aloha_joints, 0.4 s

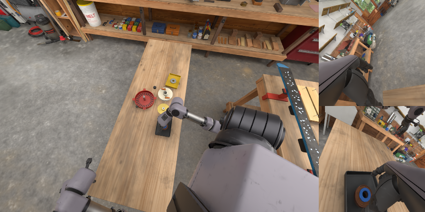R joints -24 21 126 52 -82 -62, 271 -236 52, 0 0 -100, 27 96 0, 71, tips 15 -13 123, 26 103 125, 5 44 74, -11 40 66, -27 37 60. L joints 4 4 121 147 99 -150, 451 295 159, -10 21 -97, -69 -72 -9, 96, tips 15 12 123, 26 -105 124, 5 -106 125, -16 -106 122, -40 -102 103. Torso joints 621. Base. Camera 193 -50 831, 23 -34 -91, -83 -55 0
[0.076, 0.075, 2.106, 2.560, 1.732, -2.623, 1.00, 0.015, 0.012, 0.123, 0.026, -0.105, 0.124, 0.005, -0.106, 0.125, -0.016, -0.106, 0.122, -0.040, -0.102, 0.103, -0.418, 0.363, 2.192, 0.905, -1.432, -1.078, 0.74, 0.015, -0.013, 0.123, 0.026, 0.103, 0.125, 0.005, 0.044, 0.074, -0.011, 0.040, 0.066, -0.027, 0.037, 0.060, 0.621, 0.000, 0.000, 0.000]

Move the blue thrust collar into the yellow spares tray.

[0.076, 0.075, 2.106, 2.560, 1.732, -2.623, 1.00, 0.015, 0.012, 0.123, 0.026, -0.105, 0.124, 0.005, -0.106, 0.125, -0.016, -0.106, 0.122, -0.040, -0.102, 0.103, -0.408, 0.354, 2.170, 0.902, -1.431, -1.092, 0.60, 0.015, -0.002, 0.124, 0.025, 0.093, 0.126, 0.005, 0.044, 0.074, -0.012, 0.040, 0.066, -0.027, 0.037, 0.060, 0.621, 0.000, 0.000, 0.000]
